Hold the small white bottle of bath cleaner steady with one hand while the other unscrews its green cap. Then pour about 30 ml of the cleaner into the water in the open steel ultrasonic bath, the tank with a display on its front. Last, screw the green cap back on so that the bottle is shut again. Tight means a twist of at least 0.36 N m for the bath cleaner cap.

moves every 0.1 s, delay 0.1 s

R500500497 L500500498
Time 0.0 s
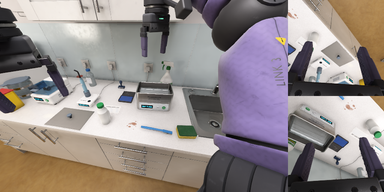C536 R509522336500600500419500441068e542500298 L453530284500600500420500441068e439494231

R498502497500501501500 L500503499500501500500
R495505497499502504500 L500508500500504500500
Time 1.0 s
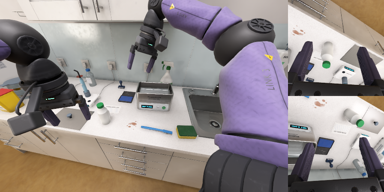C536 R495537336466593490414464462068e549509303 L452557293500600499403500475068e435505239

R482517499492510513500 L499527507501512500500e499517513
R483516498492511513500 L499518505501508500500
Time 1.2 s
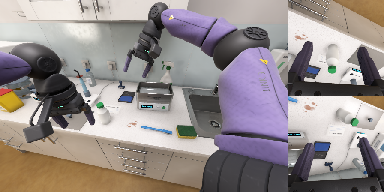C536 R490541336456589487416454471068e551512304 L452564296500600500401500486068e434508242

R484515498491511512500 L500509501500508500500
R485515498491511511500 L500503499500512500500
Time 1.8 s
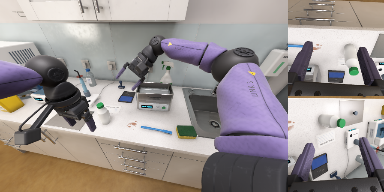C536 R480551337432571483428431505068e555521307 L452568297500600500405500531068e432514244

R487512499490511511500 L500499497500547500500
R487512499490511510500 L500500498500548500500e498508503
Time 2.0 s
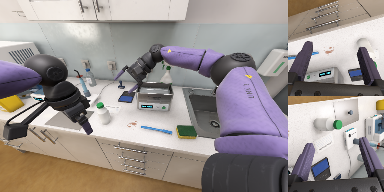C536 R477554337425564484434426516068e556524307 L452568297500600500421500561068e432514244

R488512499489511510500 L500500498500547500500
R488511500489511510500 L500500498500547500500
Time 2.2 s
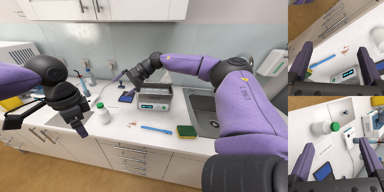C536 R474557337419557486442424528068e556527307 L452568297500600500448500586068e431516244

R488511500489511509500 L500500498500547500500e500507503
R488510499489510509500 L500499498501547500500
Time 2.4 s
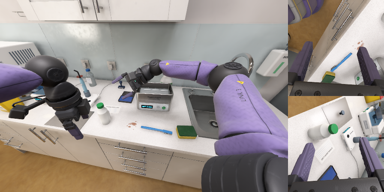C536 R471560338414549488450423539068e557530308 L452568297500600499482501598068e430518245

R489510499489510509500 L500499497500547500500
R489510499489511509500 L500500497500547500500e500506503
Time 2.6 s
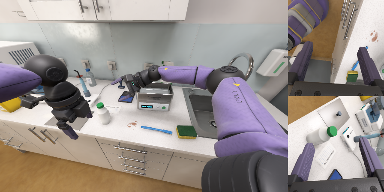C536 R468562338410542491459424550068e556532308 L452568297500600500518500598068e430519245

R490510500488511509500 L500500498500545500500
R490510500488510509500 L500499498500543500500
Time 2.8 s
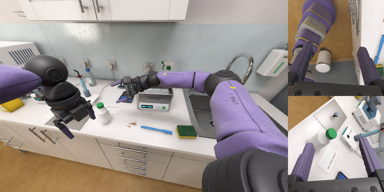C536 R466565338407536495469426560068e556535309 L452568297500600500551500586068e430520245

R490510500488510509500 L500499498500535500500
R490509500488510509500 L500500498500524500500
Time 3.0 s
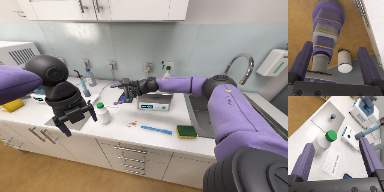C536 R464567339404529499478431569068e556539309 L452568297500600499575501566068e429521245

R490509499488510509500 L500500498501513500500
R491509499488510509500
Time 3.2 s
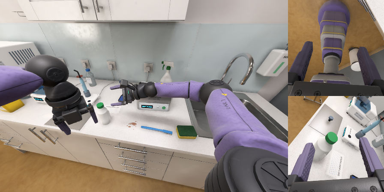C536 R461570339403523504489437577068e555543309 L452568297500600499584501554068e429522245

R491509500488510508500
R491509500488510508500 L500499497500500500500
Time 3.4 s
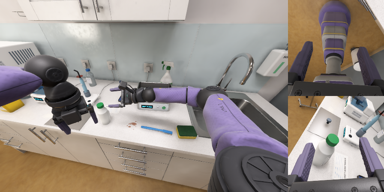C536 R460572339402517510498444583068e555548309 L452568297500600500585500553068e429522245

R491509501488510509500
R491509500488510509500 L500500498
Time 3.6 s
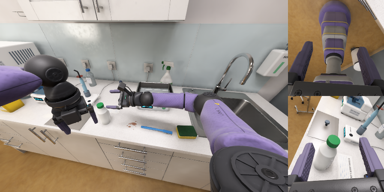C536 R457574340402512516508452588068e554553308 L452568297500600500585500552068e429522245

R492509500487510508500
R492509500487510508500
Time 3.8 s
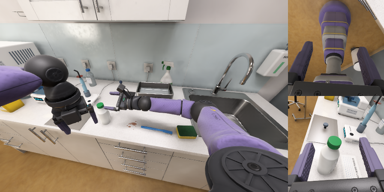C536 R455576340403508522518462591068e552560306 L452568297500600500585500552068e429522245

R492509500488510508500
R493509500488510508500
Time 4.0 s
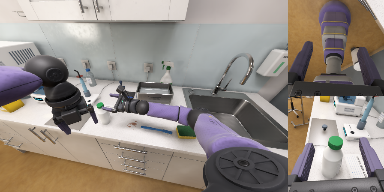C536 R454578341404505529527473593068e550567304 L452568297500600500585500552068e429522245

R493508500487510509500
R493508500488509508500
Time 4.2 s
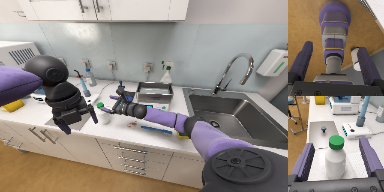C536 R452581341407503536535484592068e548573301 L452568297500600500585500552068e429522245

R495507500491507506500
R496504500494505504500
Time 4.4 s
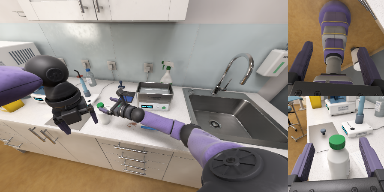C536 R451583342409501541541494591068e545579297 L452568297500600500585500552068e429522245

R498502499496503502500
R500500498499502501500
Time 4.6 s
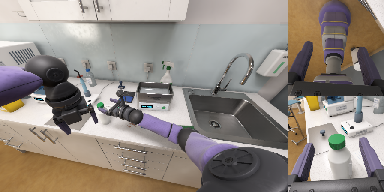C536 R450584342410501544544499590068e543582294 L452568297500600500585500552068e429522245

hold
hold
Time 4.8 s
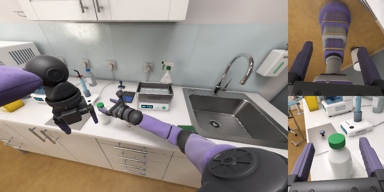C536 R450584342411500545545500589068e542583293 L452568297500600500585500552068e429522245

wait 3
R500498496 L500499496
hold
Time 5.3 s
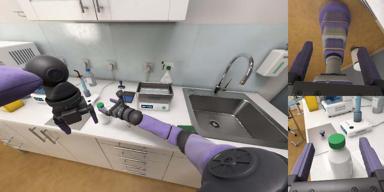C536 R450584342411500546546500589068e542583293 L452568297500600500585500552068e429522245

hold
hold
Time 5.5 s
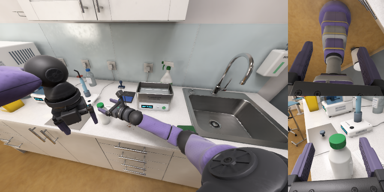C536 R450584342411500546546500589068e542584293 L452568297500600500585500552068e429522245

R496504500
R492511502
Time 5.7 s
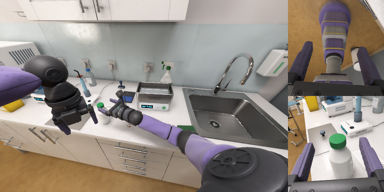C536 R450584342411500546546500589068e542584293 L452568297500600500585500552068e429522245

R488520505
R484527507
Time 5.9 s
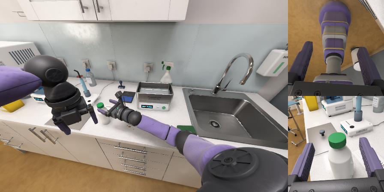C536 R448586343411500545545500589068e540584293 L452568297500600500585500552068e429522245

R482530508
R481530508
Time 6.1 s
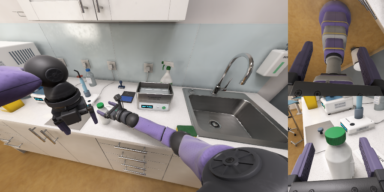C536 R445592345411500545545500589068e534585292 L452568297500600500585500552068e429522245

R483526508500500500500
R485520506
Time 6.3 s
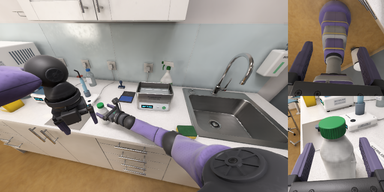C536 R441599347411500545545500589068e526584292 L452568297500600500585500552068e429522245

R490511503
R495505500
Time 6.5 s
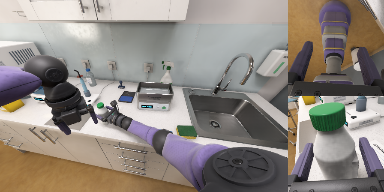C536 R437604349411500545545500589068e518581292 L452568297500600500585500552068e429522245

R499501499
R501498498
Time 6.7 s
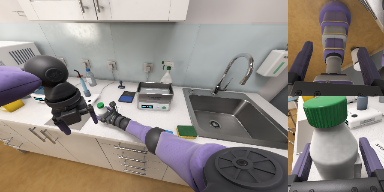C536 R435606349411500545545500589068e512579292 L452568296500600500585500552068e429522245

R502497497 L500499498
R502497496500500500493
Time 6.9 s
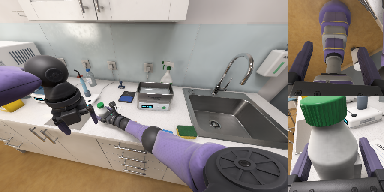C536 R435606350411500545545500589068e511577292 L452568296500600500585500552068e429522245

hold
hold
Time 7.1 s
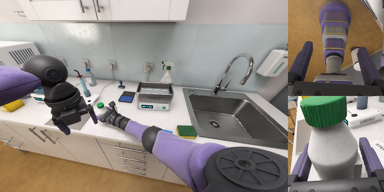C536 R435606350411500545545500589068e511577292 L452568296500600500585500552068e429522245

R502497497500500500493
hold
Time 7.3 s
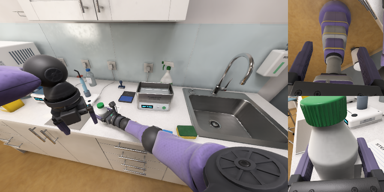C536 R435606350411500545545500589061e510577292 L452568296500600500585500552068e429522245

R502497496500500500493
hold
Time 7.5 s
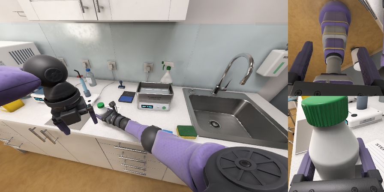C536 R435606350411500545545500589055e510577292 L452568296500600500585500552068e429522245

hold
hold
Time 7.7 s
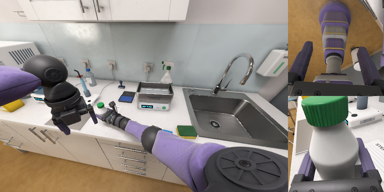C536 R435606350411500545545500589054e510577292 L452568296500600500585500552068e429522245

R502497496500500500493
R502497496500500500504
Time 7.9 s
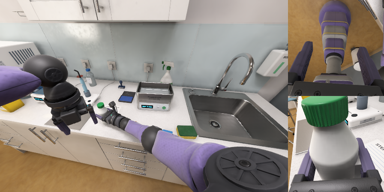C536 R435606350411500545545500589054e510577292 L452568296500600500585500552068e429522245

hold
hold
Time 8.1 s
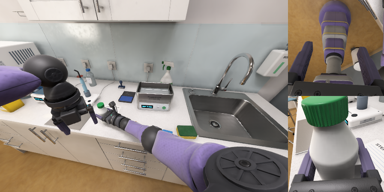C536 R435606350411500545545500589054e510577292 L452568296500600500585500552068e429522245

hold
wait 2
R503495494 L500501500
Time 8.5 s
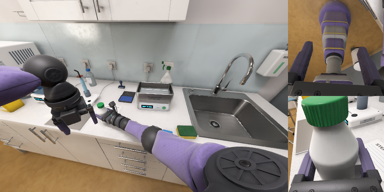C536 R435606350411500545545500589054e510577292 L452568296500600500585500552068e429522245

R503492490 L500502503500500500496
R505489483 L500504506
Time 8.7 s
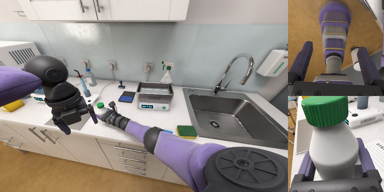C536 R435606349411500545545500589054e512578292 L452568297500600500585500553068e429522245

R507488475 L499506508500500500493
R508489466 L498507512e511505511
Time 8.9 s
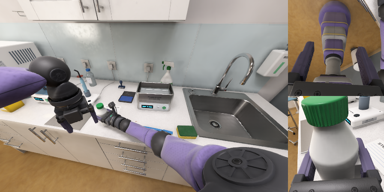C537 R436604345411501545545500589054e519583291 L451570299500600499585500553060e430523246

R507491460 L498509515501500500496
R508493458 L497510516
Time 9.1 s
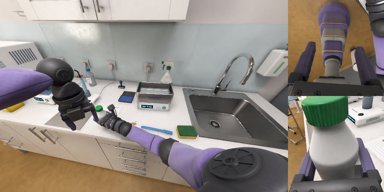C536 R438602338411501546546500589054e525588287 L451571302500600499585500552056e432524248

R508495458 L497510515500500500497
R507495460 L497508514
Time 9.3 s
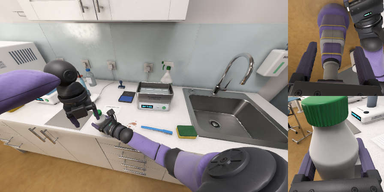C536 R441601329411501546546500589054e530592280 L450574306500600500585500553053e435525251

R506495464 L498506511501500500500
R504497472 L499505506
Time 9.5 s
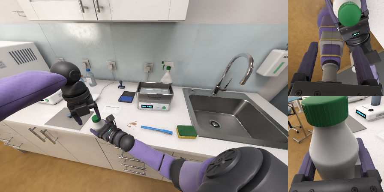C536 R443601321411501546546500589054e534596274 L449575310500600499585500552053e438527254

R502498481 L499503503
R500498490
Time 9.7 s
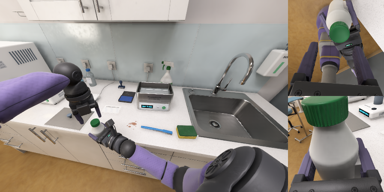C536 R444601316411500546546500589054e536597269 L449576312500600500585500552053e439529255

R499498496500499500500
hold
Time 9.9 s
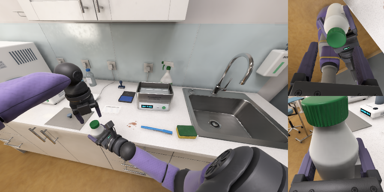C536 R444600315411500545545500589054e536598267 L449577312500600500585500552053e440529256

hold
hold
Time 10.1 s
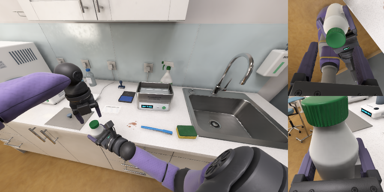C536 R444600314411500545545500589054e536598267 L449577312500600500585500552053e440529256

hold
hold
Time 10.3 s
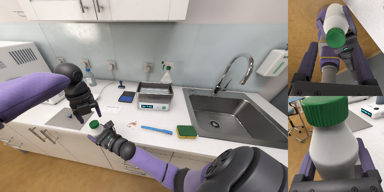C536 R444600314411500545545500589054e536598267 L449577312500600500585500552053e440529256

L501500497
hold
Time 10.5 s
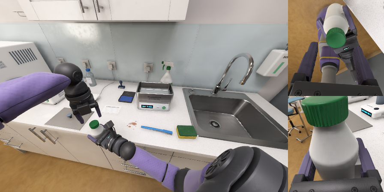C536 R444600314411500545545500589054e536598267 L449577312500600500585500552053e440529256

hold
hold
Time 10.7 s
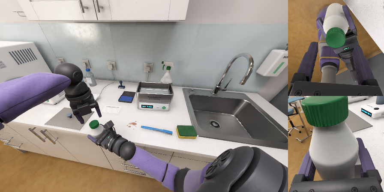C536 R444600314411500545545500589054e536598267 L449577312500600500585500552053e440529256

L501505497500501500496
L501512497500502500493
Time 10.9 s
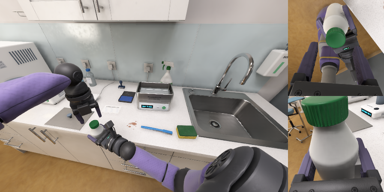C536 R444600314411500545545500589054e536598267 L449577312500600500585500552053e440529256

L500518497500503500500
L500521496
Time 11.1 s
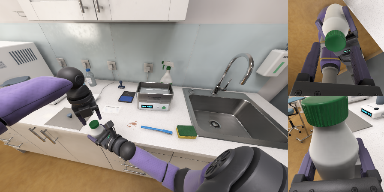C536 R444600314411500545545500589054e536598267 L449581312500600500586500551046e440531256

L501516497
L501509497
